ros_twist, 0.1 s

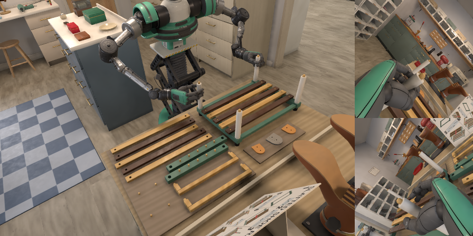R 537 -203 172, 13 99 0, 99 -13 -2, 42, tips 15 18 124, 24 75 125, 7 75 125, -10 40 66, -22 39 60. L 547 186 170, 75 -66 -3, -66 -75 -1, 0, tips 19 -46 118, 22 -57 121, 2 -53 119, -10 -41 63, -21 -39 60. Base. Camera 1360 -763 839, -68 35 -65, 53 84 -11

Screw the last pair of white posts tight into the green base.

right_twist: {linear: {x: 0.000, y: 0.000, z: 0.000}, angular: {x: 0.00, y: 0.00, z: 0.00}}
right_gripper: {position: 0.042}
right_thumb: {thumb_x: 0.000, thumb_y: 0.000, thumb_z: 0.000}
right_index: {index_x: 0.000, index_y: 0.000, index_z: 0.000}
right_middle: {middle_x: 0.000, middle_y: 0.000, middle_z: 0.000}
right_ring: {ring_x: 0.000, ring_y: 0.000, ring_z: 0.000}
right_little: {little_x: 0.000, little_y: 0.000, little_z: 0.000}
left_twist: {linear: {x: 0.000, y: 0.000, z: 0.000}, angular: {x: 0.00, y: 0.01, z: -0.25}}
left_gripper: {position: 0.000}
left_thumb: {thumb_x: 0.000, thumb_y: 0.000, thumb_z: 0.000}
left_index: {index_x: 0.000, index_y: 0.000, index_z: 0.000}
left_middle: {middle_x: 0.000, middle_y: 0.000, middle_z: 0.000}
left_ring: {ring_x: 0.000, ring_y: 0.000, ring_z: 0.000}
left_little: {little_x: 0.000, little_y: 0.000, little_z: 0.000}
cmd_vel: {linear: {x: 0.000, y: 0.000}, angular: {z: 0.00}}
